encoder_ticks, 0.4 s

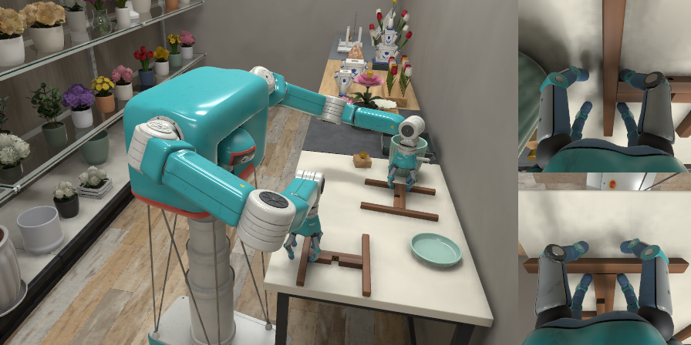R joints 78 32 -87 111 -105 77 -141, 344 -62 21, -1 0 -100, 54 84 0, 62, tips 0 -38 123, 37 0 123, 0 37 123, -37 0 123. L joints 46 51 -33 69 -117 93 -23, 534 440 20, 0 1 -100, 79 -61 -1, 61, tips 0 37 123, 37 0 123, 0 -38 123, -38 0 123. Torso joints 409. Base. Camera 601 -942 763, -36 80 -48, 91 41 1
2935,2407,1061,3313,859,2928,444,62,0,-38,123,37,0,123,0,37,123,-37,0,123,2573,2634,1671,2829,712,3107,1785,61,0,37,123,37,0,123,0,-38,123,-38,0,123,409,0,0,2048

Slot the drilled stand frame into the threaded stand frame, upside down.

2928,2404,1054,3307,850,2922,443,62,0,-38,123,37,0,123,0,37,123,-37,0,123,2572,2630,1668,2823,710,3101,1782,62,0,38,122,37,0,123,0,-38,123,-38,0,123,409,0,0,2048
